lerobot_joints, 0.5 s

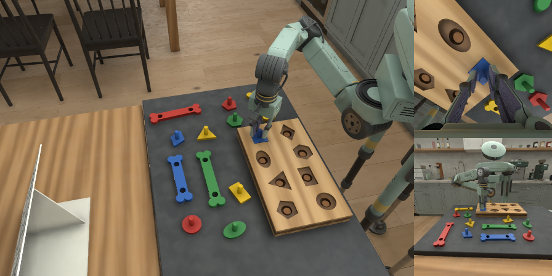R joints 54 107 -63 127 -60 100 11, 546 80 68, 0 0 -100, 93 -37 0, 24. Torso joints 454. Base. Camera 555 789 822, 15 -64 -75, -98 -22 -1
{"j1.pos": 54.5, "j2.pos": 106.7, "j3.pos": -62.7, "j4.pos": 126.5, "j5.pos": -59.9, "j6.pos": 100.5, "j7.pos": 10.6, "grip.pos": 20, "t1.pos": 454.1, "forward.pos": 0.0, "left.pos": 0.0, "turn_left.pos": 0.0}

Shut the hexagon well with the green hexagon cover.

{"j1.pos": 54.9, "j2.pos": 107.8, "j3.pos": -60.4, "j4.pos": 123.1, "j5.pos": -58.2, "j6.pos": 103.1, "j7.pos": 8.3, "grip.pos": 22, "t1.pos": 454.1, "forward.pos": -0.1, "left.pos": -0.1, "turn_left.pos": 0.0}
